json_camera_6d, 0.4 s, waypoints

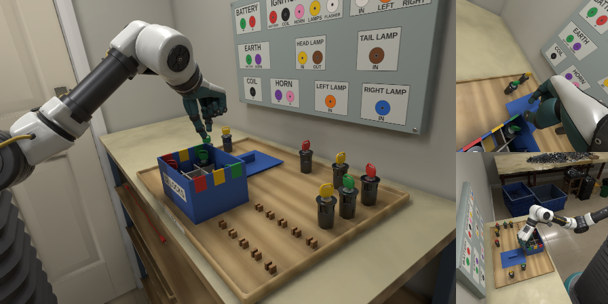R -50 -52 648, 17 86 48, 32 -51 80, 6, tips 15 32 124, 16 63 125, 7 43 69, -10 41 63, -22 41 56. Base. Camera 1163, -11 -93 -35
{"arm": {"position": [-0.050, -0.052, 0.648], "rotation": [-0.932, -0.021, 0.363, 0.322, -0.511, 0.797], "gripper": 0.006, "thumb": [0.015, 0.032, 0.124], "index": [0.016, 0.063, 0.125], "middle": [0.007, 0.043, 0.069], "ring": [-0.010, 0.041, 0.063], "little": [-0.022, 0.041, 0.056]}, "base": [0.000, 0.000, 0.000]}

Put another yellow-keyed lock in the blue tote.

{"arm": {"position": [-0.002, -0.096, 0.793], "rotation": [-0.922, -0.047, 0.384, 0.363, -0.452, 0.815], "gripper": 0.005, "thumb": [0.015, 0.032, 0.124], "index": [0.015, 0.062, 0.126], "middle": [0.007, 0.043, 0.073], "ring": [-0.010, 0.040, 0.065], "little": [-0.021, 0.039, 0.059]}, "base": [0.000, 0.000, 0.000]}
